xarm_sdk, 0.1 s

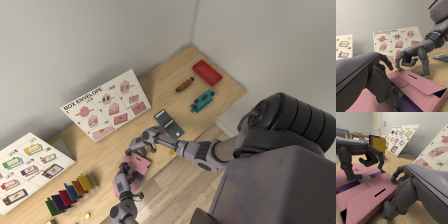R 408 -51 821, -8 47 -88, 88 45 16, 37, tips 15 11 115, 24 82 115, 5 43 74, -11 40 66, -27 38 59. L 393 28 841, 20 -62 -76, -86 25 -44, 32, tips 15 -14 111, 24 -79 115, 5 -43 74, -11 -40 66, -27 -38 60. Base. Camera 188 -50 1768, 18 -33 -93, -87 -49 0
right.set_servo_cartesian([408.0, -51.0, 821.1, 169.9, -26.5, 121.6])
right.set_gripper_position(324)
right.move_thumb(15.4, 10.8, 114.7)
right.move_index(23.9, 81.8, 115.2)
right.move_middle(5.0, 43.1, 73.9)
right.move_ring(-11.3, 39.9, 65.8)
right.move_little(-27.0, 37.5, 59.4)
left.set_servo_cartesian([393.1, 28.3, 840.8, -150.0, -29.2, -121.9])
left.set_gripper_position(287)
left.move_thumb(14.7, -13.8, 110.8)
left.move_index(23.7, -79.1, 114.8)
left.move_middle(5.0, -43.4, 74.0)
left.move_ring(-11.3, -40.1, 65.9)
left.move_little(-27.1, -37.8, 59.6)
base.move(0.0, 0.0, 0.0)

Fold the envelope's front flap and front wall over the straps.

right.set_servo_cartesian([406.7, -50.6, 819.1, 170.8, -26.4, 121.3])
right.set_gripper_position(329)
right.move_thumb(16.1, 11.4, 115.0)
right.move_index(23.9, 83.5, 116.3)
right.move_middle(5.0, 43.4, 73.3)
right.move_ring(-11.5, 39.9, 65.9)
right.move_little(-27.2, 37.5, 59.2)
left.set_servo_cartesian([394.4, 49.8, 845.0, -152.3, -24.3, -127.8])
left.set_gripper_position(135)
left.move_thumb(15.7, -26.8, 107.8)
left.move_index(22.7, -68.0, 111.8)
left.move_middle(5.0, -43.3, 71.3)
left.move_ring(-11.3, -40.1, 63.3)
left.move_little(-27.1, -37.8, 56.7)
base.move(0.1, 0.2, 0.0)
